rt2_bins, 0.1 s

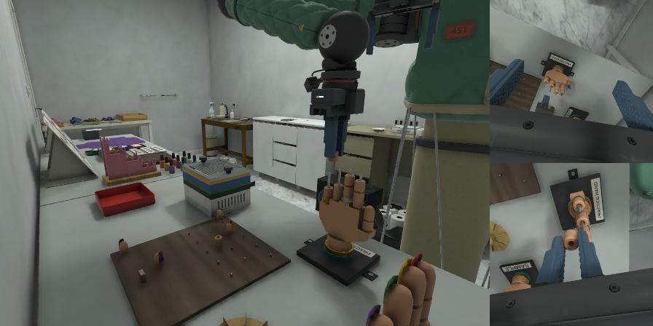R 661 -174 1048, 1 0 -100, -98 19 -1, 17. L 441 -134 1262, 0 0 -100, 0 100 0, 110. Base. Camera 1161 31 1167, -72 -64 -27, -66 75 -2

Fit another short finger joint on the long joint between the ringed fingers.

0 126 130 123 128 128 128 255 128 128 128 128 128 128 0 128 128 128
